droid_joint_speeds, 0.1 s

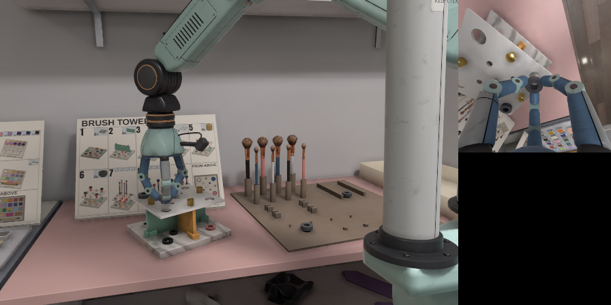R joints -50 46 82 -4 49 -72, 373 454 128, 0 0 -100, -57 82 1, 23, tips 0 -21 146, 17 10 146, -16 9 146. Torso joints 313. Base. Camera -365 461 369, 96 -20 -20, -21 -98 -2

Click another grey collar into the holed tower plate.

[-0.01, 0.03, 0.01, 0.00, -0.04, 0.01, 0.94, 0.000, 0.000, 0.000, 0.000, 0.000, 0.000, 0.000, 0.000, 0.000, 0.000, 0.000, 0.000, 0.00]
